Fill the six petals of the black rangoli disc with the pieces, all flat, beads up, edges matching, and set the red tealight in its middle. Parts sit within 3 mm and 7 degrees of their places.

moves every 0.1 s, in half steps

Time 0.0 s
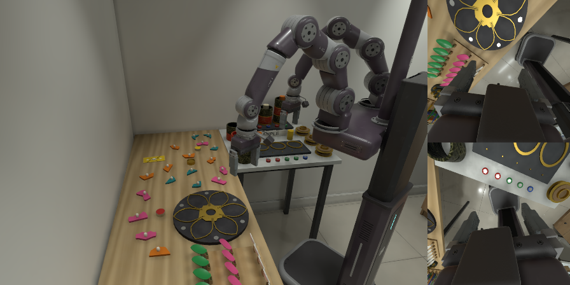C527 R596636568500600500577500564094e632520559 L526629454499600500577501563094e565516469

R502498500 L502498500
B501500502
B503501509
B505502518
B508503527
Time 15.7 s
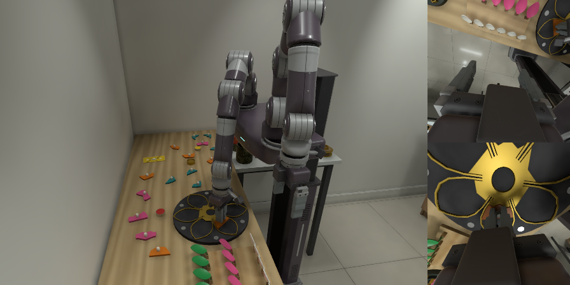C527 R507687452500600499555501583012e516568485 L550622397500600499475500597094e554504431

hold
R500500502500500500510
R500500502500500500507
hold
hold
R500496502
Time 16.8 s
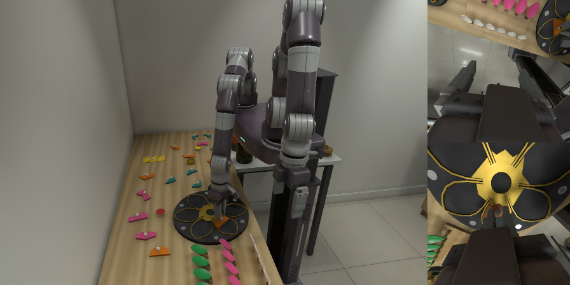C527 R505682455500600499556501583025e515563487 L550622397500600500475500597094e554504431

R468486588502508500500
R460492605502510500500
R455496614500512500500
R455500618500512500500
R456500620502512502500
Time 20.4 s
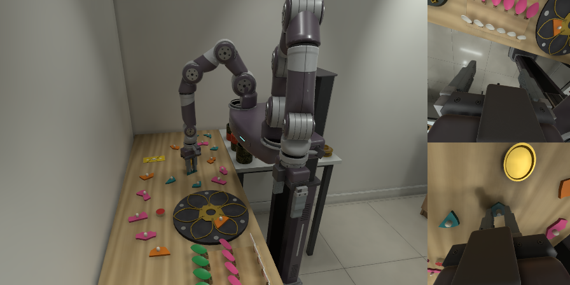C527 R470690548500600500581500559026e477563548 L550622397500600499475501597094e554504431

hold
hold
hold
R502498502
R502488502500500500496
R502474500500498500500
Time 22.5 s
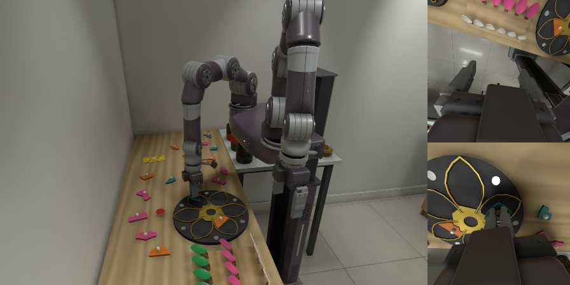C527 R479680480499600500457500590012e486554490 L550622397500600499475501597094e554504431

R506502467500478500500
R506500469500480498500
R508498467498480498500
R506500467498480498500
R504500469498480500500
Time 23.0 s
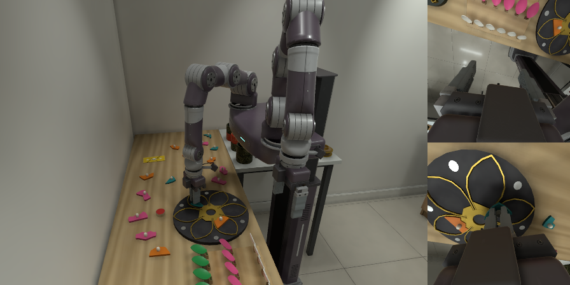C527 R480680471500600500441500580012e489555484 L550622397500600499475501597094e554504431

R505500461500476500500
R509500426500458500500
R514500396500440500500
R517500387498436500500
R516500395498440500500
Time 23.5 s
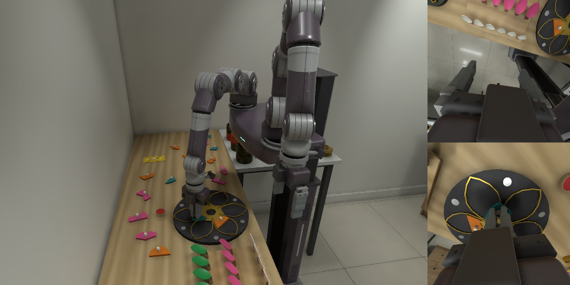C527 R483680448500600500411499546012e497560477 L550622397500600499475501597094e554504431

R512500414498450500500
R508500435498462500500
R505498457498476500500
R503498475498486500500
R503498490
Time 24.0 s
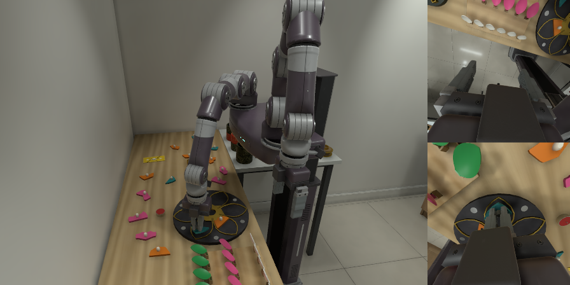C527 R485680434499600500402499521012e502568474 L550622397500600499475501597094e554504431

hold
R500498502
hold
R500500504
R501508508
R499514510
R499516506
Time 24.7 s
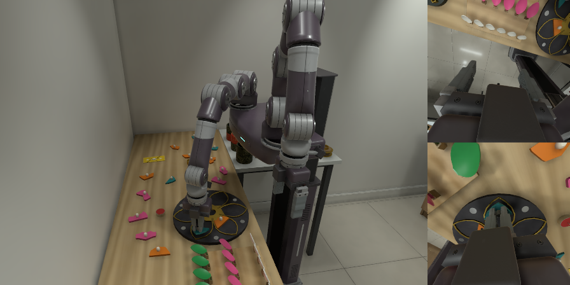C527 R485682435499600500402500521012e502569474 L550622397500600499475501597094e554504431

R500516504
R500512502
R500510502
R500506498
R500504496
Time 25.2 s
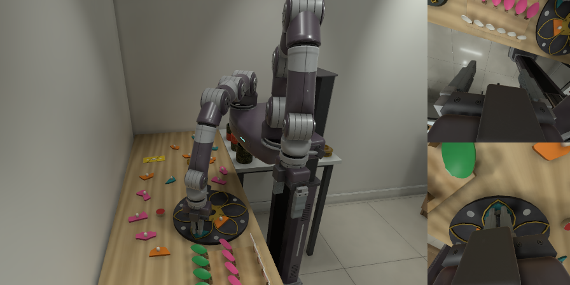C527 R485686435499600500402500521012e501573474 L550622397500600499475501597094e554504431

R500504498
R500506500
hold
hold
R500502500
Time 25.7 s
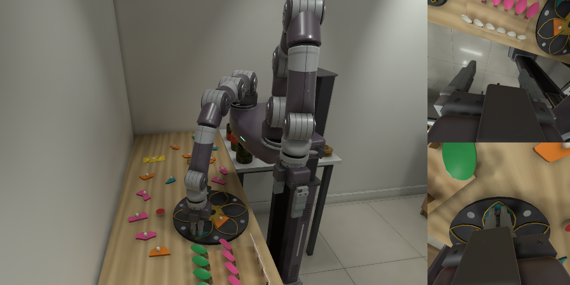C527 R485686435499600500402500521012e502574473 L551622397500600499475501597094e554504431

R500494500
R500484500
R500476502
R500476504
R500482504
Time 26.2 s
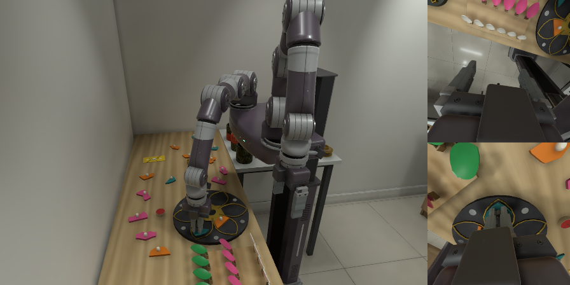C527 R485682434499600499402499521012e502570474 L550622397500600499475501597094e554504431

R500488502
hold
hold
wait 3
R502498504
hold
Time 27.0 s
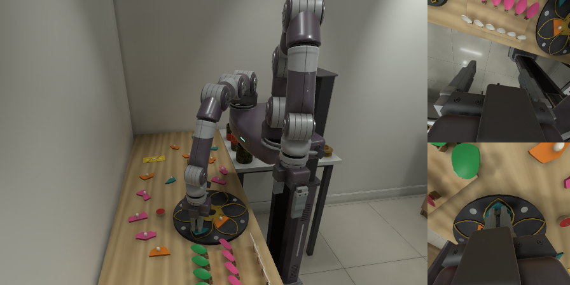C527 R485681434499600500402499521012e502569474 L550622397500600499475501597094e554504431

R502498504
hold
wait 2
R501504506
R503508508
R503512506
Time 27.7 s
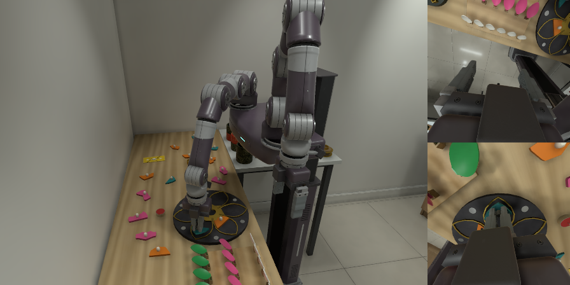C527 R485682435499600500402500521012e502569474 L550622397500600499475501597094e554504431

R502514504
R500514502
R500510502
R500508500
R500504496
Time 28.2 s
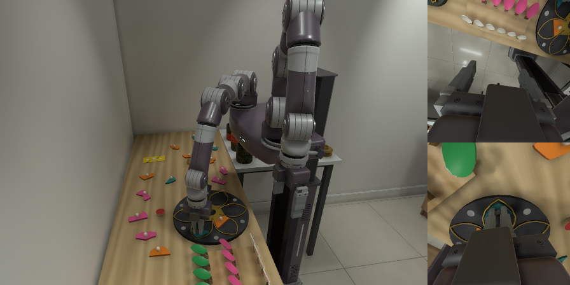C527 R485686435499600500402500521012e502573474 L550622397500600499475501597094e554504431

R500504496
R500504500
R500504502
hold
hold
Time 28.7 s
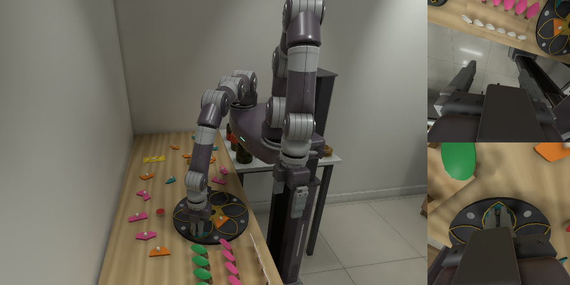C527 R485687435499600500402499521012e502574473 L550622397500600499475501597094e554504431

R500500502500500498510
R500500502500500498507
hold
hold
R502490502
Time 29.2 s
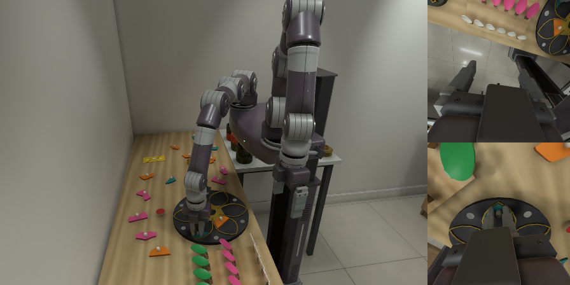C527 R485687435500600500402500521019e501575474 L550622397500600499475500597094e554504431

R502478502
R500468514
R496466535500498500500
R492472565500496500507
R487482596500496500500
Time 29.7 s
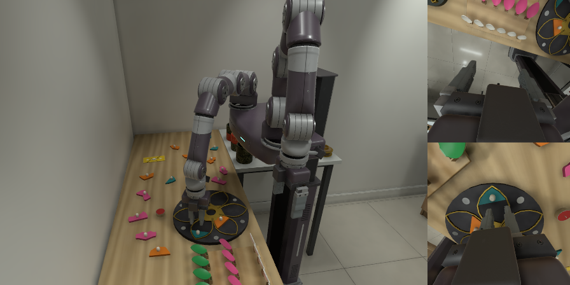C527 R484680442500600499402500520026e499564475 L550622397500600500475500597094e554504431

R484492617502496500500
R483496627502496500500
R483498629500494500500
R485498629500494500500
R485500629502496500500
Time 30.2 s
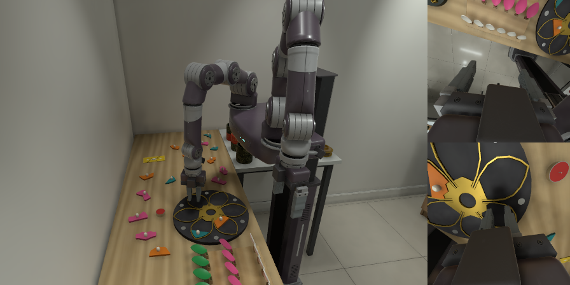C527 R479679477500600499401500515026e488554486 L550622397500600500475500597094e554504431

R483500631502496500500
R485500633500494500500
R485500631500494500500
R483500629502496500500
R483498631502496500500
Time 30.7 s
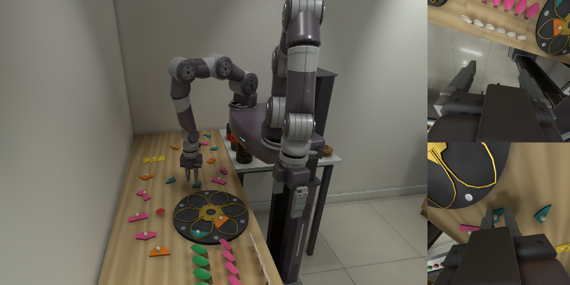C527 R474679512501600499401501510026e471553507 L550622397500600500475500597094e554504431

R483498631502494502500
R483500629502494502500e444506627 Le500500502
R485502629502494502500
R483500629502496502500
R483500631502496500500
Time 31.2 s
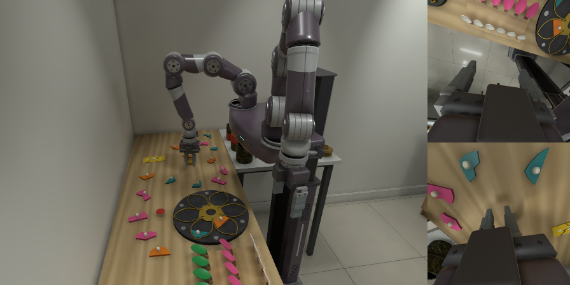C527 R470679546500600499400500505026e459554542 L550622397500600500475500597094e554504431

R483500629502494500500
R483500627502494502500
R484500619502496502500
R484500607502496500500
R486500586
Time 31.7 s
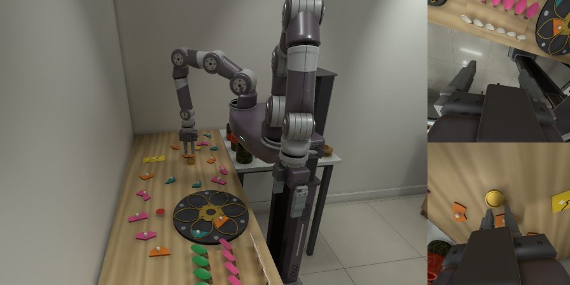C527 R466679574500600499400500501026e464553576 L550622397500600499475500597094e554504431

R491500561502498500500
R495500541
R497498523
hold
hold
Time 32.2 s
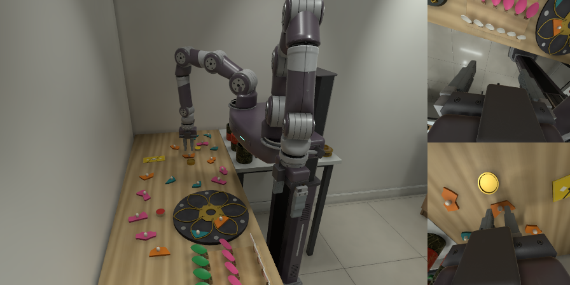C527 R464679584500600500400500500026e467553583 L550622397500600499475501597094e554504431

R500500500
R500500500
R500504504
R499514510
R500524516
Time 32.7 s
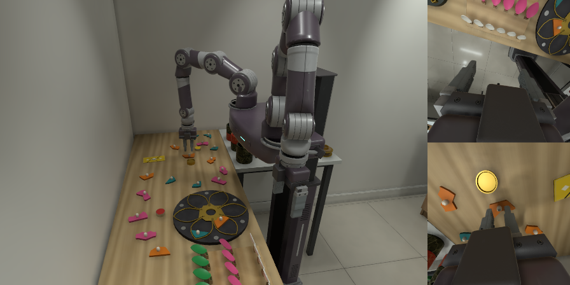C527 R464681585500600500400500500026e467554584 L550622397500600499475501597094e554504431

R502534518
R502536514
R501532506
R502524500
R502514498
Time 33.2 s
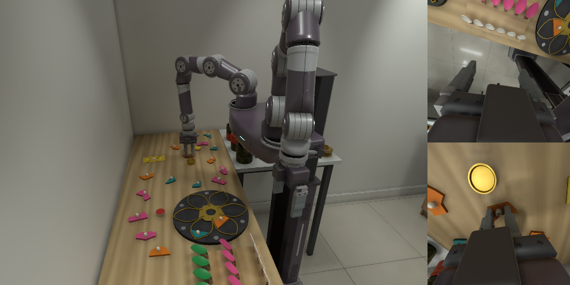C527 R464690588501600500400501500026e466563587 L550622397500600499475501597094e554504431

R500506498500500502482
hold
hold
hold
R502492500
R502480500
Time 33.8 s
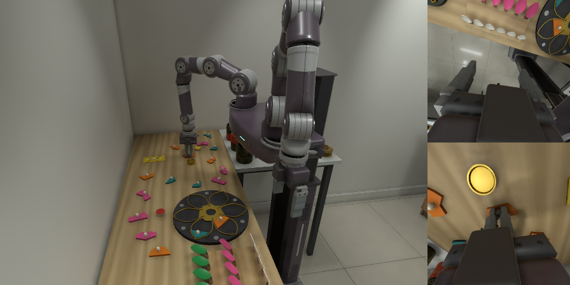C527 R464690588500600500400500500012e466563587 L550622397500600499475501597094e554504431

R502466496500496500500
R502454486500490500500
R505454461500482500500
R510464430500476500500
R515478404500468500500
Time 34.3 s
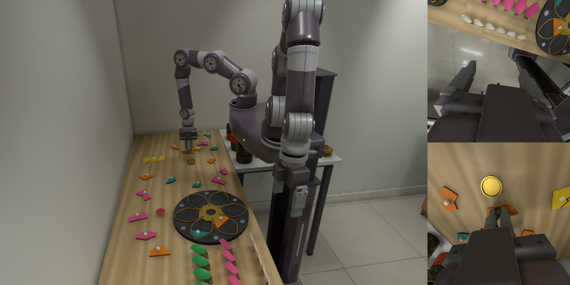C527 R465680580500600500401500488012e465553579 L550621397500600499475501597094e554504431

R517490387500464500500
R518498377498460498500
R518500377498460500500
R518502377498460500500
R518502379498460500500
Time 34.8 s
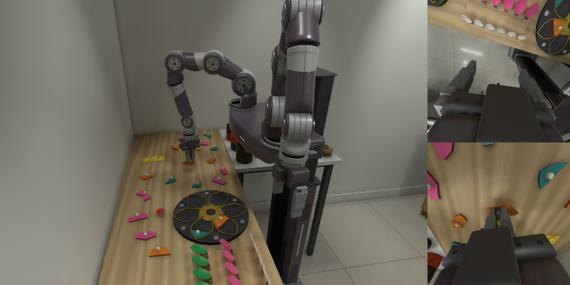C527 R469679548500600501411500454012e459553547 L550622397500600499475501597094e554504431

R518502379498460500500
R518502379496460500500e522502364 Le500500502
R518502379496460498500
R516502379498460498500
R516502379498462500500
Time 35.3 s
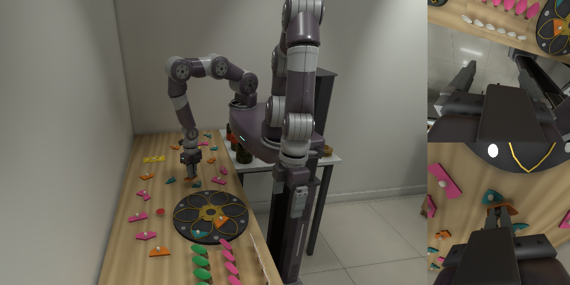C527 R473680518500600501431500427012e468553511 L550622397500600499475501597094e554504431

R516502377498462500500
R516502375498460498500
R514502378498460498500
R514502384498462500500
R513500392498464500500
